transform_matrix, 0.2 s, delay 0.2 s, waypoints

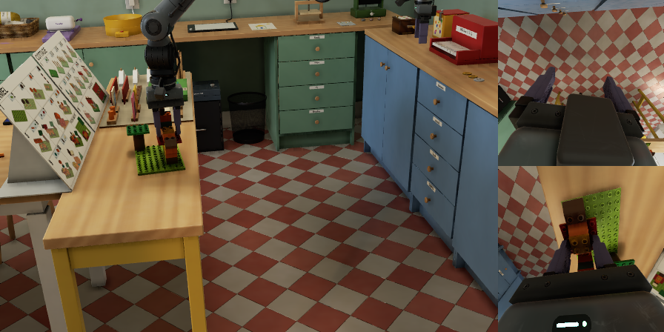R -276 -588 854, 0 0 -100, -94 -34 0, 42. L 495 171 946, 0 0 -100, 0 -100 0, 94. Base. Camera 155 -2036 1389, -13 91 -40, 99 13 -4
right matrix: 0.339 -0.941 -0.001 -0.276 -0.941 -0.339 0.001 -0.588 -0.002 0.000 -1.000 0.854; gripper: 0.042
left matrix: 1.000 0.000 0.000 0.495 0.000 -1.000 0.000 0.171 0.000 0.000 -1.000 0.946; gripper: 0.094
base: 0.000 0.000 0.000

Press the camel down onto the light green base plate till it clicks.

right matrix: 0.332 -0.943 -0.007 -0.278 -0.943 -0.332 -0.004 -0.581 0.002 0.008 -1.000 0.853
left matrix: 1.000 0.000 0.000 0.495 0.000 -1.000 0.000 0.171 0.000 0.000 -1.000 0.945
